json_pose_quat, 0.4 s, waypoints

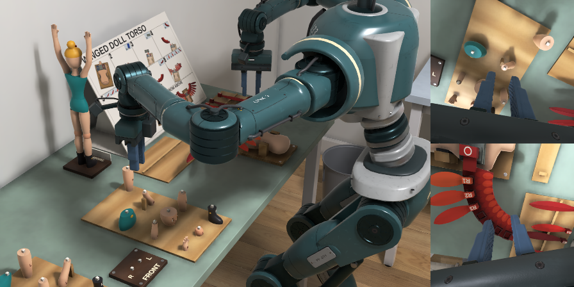R 357 -110 112, -2 2 -100, 92 39 -1, 26. L 396 399 140, 0 0 -100, 21 -98 0, 22. Base. Camera -351 1396 909, 41 -76 -50, -88 -48 1
{"right": {"position": [0.357, -0.110, 0.112], "rotation": [0.015, -0.551, -0.834, -0.002], "gripper": 0.026}, "left": {"position": [0.396, 0.399, 0.140], "rotation": [0.001, 0.994, 0.107, 0.001], "gripper": 0.022}, "base": [0.000, 0.000, 0.000]}

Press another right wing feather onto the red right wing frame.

{"right": {"position": [0.488, -0.136, 0.094], "rotation": [0.003, -0.675, -0.737, 0.000]}, "left": {"position": [0.396, 0.399, 0.139], "rotation": [0.002, 0.994, 0.107, 0.002]}}
